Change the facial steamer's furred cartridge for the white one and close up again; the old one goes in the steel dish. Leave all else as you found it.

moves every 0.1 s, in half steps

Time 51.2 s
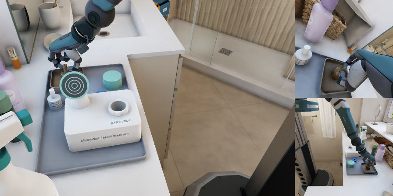C542 R441610408493600502405493529005t518532606i518559608m506545563e522488387

Rt499491500i498511499m500499505
Rt499495500i499508499m500500506
Rt500499500m500500506
Rm500500506
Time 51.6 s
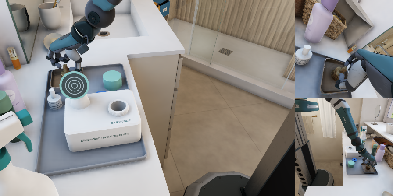C542 R441610408493600502405493529015t517526606i517568607m506544570e522488387

Rt500501500i500499500m500499505
R500498500
R500484500
R499468498
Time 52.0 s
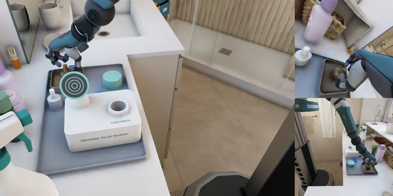C542 R441608408493600502405493529013t517527606i517567607m506543574e522486387

R500454490
R500448480500496500500
R499460473
R498478471499496498500
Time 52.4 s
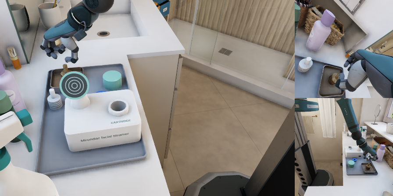C542 R441598403493600502404492527013t517527606i517567607m506543574e520475386

R498490481
hold
hold
hold
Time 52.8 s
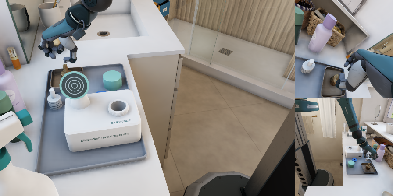C542 R441598402493600502404493526013t517527606i517567607m506543574e519473385

Rt500500501i500501502m500500501
Rt501494509i499509511m499501510
Rt500481517i502523518m498515535
Rt499470515i502532513m499537547
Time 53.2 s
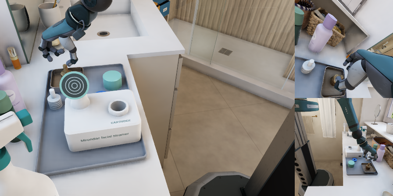C542 R441598402493600502404493526038t518514621i517585624m505549600e519473385

Rt500470507i505526504m501557537
Rt499480500i506513499m502548515
Rt498491498i505505499m502528501
hold
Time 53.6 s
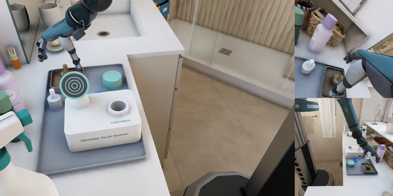C542 R441598402493600502404493526096t516489623i524606624m507605625e519473385

hold
Rm500501500
hold
hold
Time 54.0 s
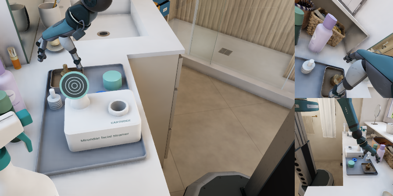C542 R441598402493600502404493526096t515488623i524606624m507607625e519473385

R499498488496504501500t500516501i500487501m500488500
R499498476490508500500t500518501i500485501m500487500
R498496461483512498500t500515501i500487500m500488500
R497494450478516497500t500514500i500489500m500488500
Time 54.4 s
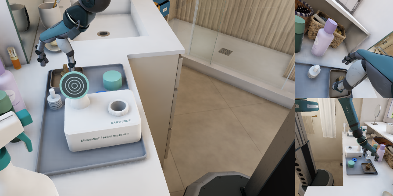C542 R441597395494600493406497534070t515506624i524590625m507592625e519472383

R498492444476520498500t500508500i500488500m500488500
R496494442476520498500t500507500i500494500m500488500
R496496442477520500500i500495500m500495500
R498502448480520500500t500499500i500499500m499500500
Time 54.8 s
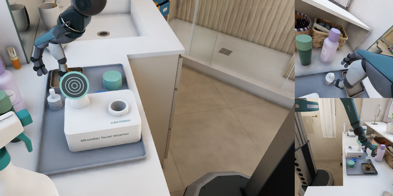C542 R440596382492597476412505548051t515514624i524580625m507580625e518470377

R499514466486512501500t500508499i499494499m500497499
R501526484493506500500t500501500i500498500m500497500
R500518493t500510499i500495499m500494499
Rt500498500i500501500m500500501
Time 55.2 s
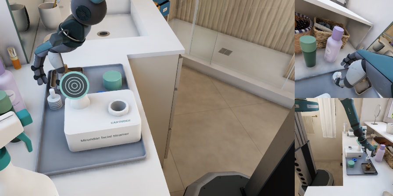C542 R440600379491596472415507552041t515520624i524576625m506576625e517473375

R500500500
hold
R498502501t500499501i500500501m500499500
R498516501
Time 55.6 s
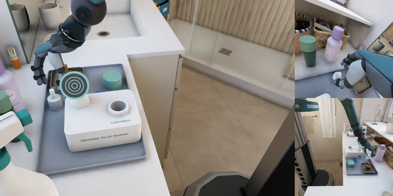C542 R440600379491596472415507551046t515516624i524578626m506578626e517474375

R500532500
R501542502
R500544500
R500538500
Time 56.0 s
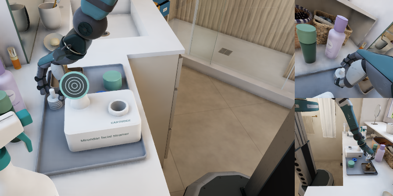C542 R440609379491596472415507551045t515517625i524577626m506577625e518483375

R501528502
R501516502
hold
hold
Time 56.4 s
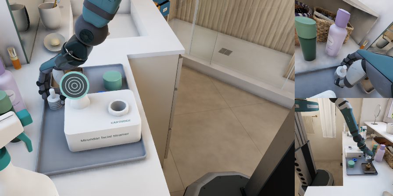C542 R440612379491596472415507551045t515517625i524577626m506577625e519487375

hold
Rt500513500i500487500m500488500
hold
Rt500512499i500492499m500488499
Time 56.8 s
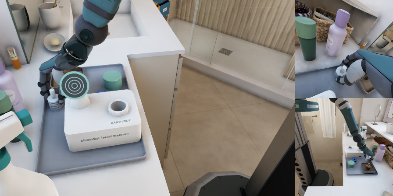C542 R440612379491596472415507551030t515524625i524568626m506569626e519487375

Rt500503499i500497499m500499499
Rt501508497i499495498m500498498
Rt501513497i499493499m500496498
R500490500t501514496i499493498m500494498
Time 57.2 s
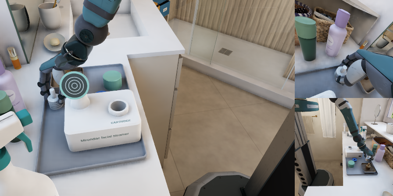C542 R440612379491596472415507551029t515525624i524568626m507569625e519487375

R500472500
R508450501t501513497i499492498
R520428503500500500500
R532416503
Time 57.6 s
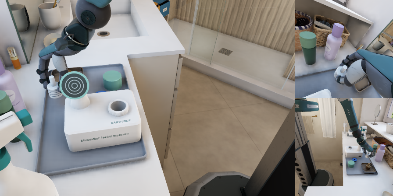C542 R443599379490596472415506552028t515525624i524568626m507568625e518475375

R545414503500502500500
R555418503
R560420500500502497500
R568430494
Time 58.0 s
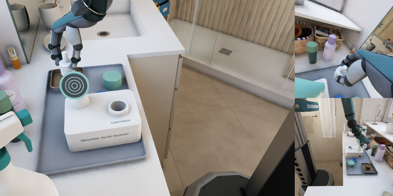C542 R455581380490596473415506553028t515525624i524568626m507568625e520452376

R578446484
R585466470500496500500
R586486457502492499500
R580500444500490497500
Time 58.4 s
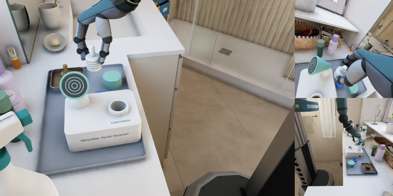C542 R474575373491596473413506550028t515525624i524568626m507568625e523439374

R572504433499488498500
R559518432499486498500
R542544443500488500500
R525556461500490500500
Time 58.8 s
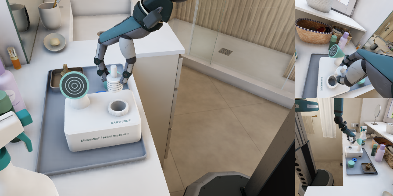C542 R486582360494596472409506541028t515525624i524568626m507568625e522441367

R510550480
R504532495
R502512499
hold
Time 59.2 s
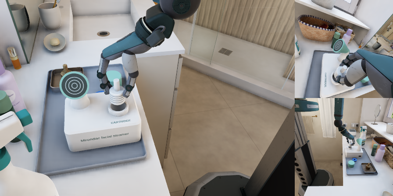C542 R486587359494596472409506540028t515525624i524568626m507568625e519448365

hold
R500500500
R500506500
R501514502
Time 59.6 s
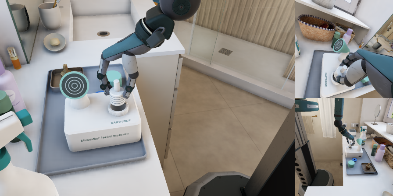C542 R486588359494596472409507540028t515525624i524568626m507568625e519449365

R501520502
R500520500
R500522500
R500524500
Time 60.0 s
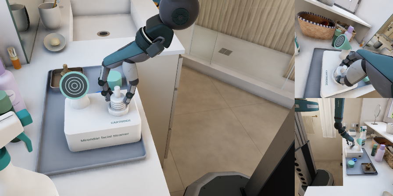C542 R487593359494596472409506540028t515525624i524568626m507568625e518453365

R500518500
hold
hold
hold
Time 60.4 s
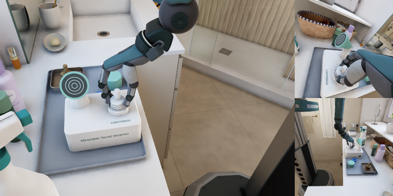C542 R486595359494596472409506540028t516525624i524568626m507568625e518455365

Rt501506499i499496499m500497499
Rt500499500i500499500m500499500
Rt500498500i500502500m500502500
Rt500496500i500504500m500505500
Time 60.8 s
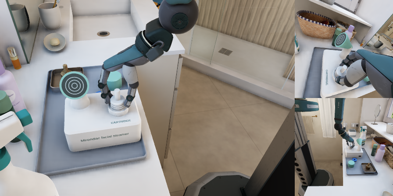C542 R486595359494596472409506540032t516522624i524569626m507570625e518455365

Rt500495500i500508500m500506500
Rt500497500
R500500500i500503500
Ri499500500
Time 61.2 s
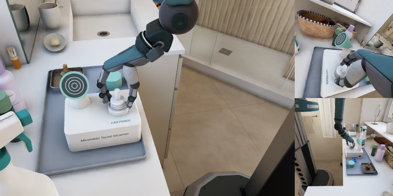C542 R487595359494596472409507540041t515519624i524576626m507575625e518456365

hold
Ri500499500
R500494500502498499500
R500482500504494499500
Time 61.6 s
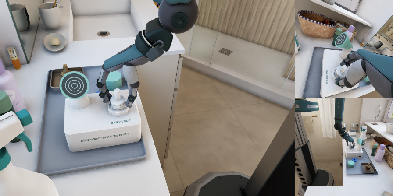C542 R487594359495596473408507539041t515519624i524575626m507575625e518455365

R502478499508486501500
R500484497514478502500
R500490497518474504500
R502492496518472504500
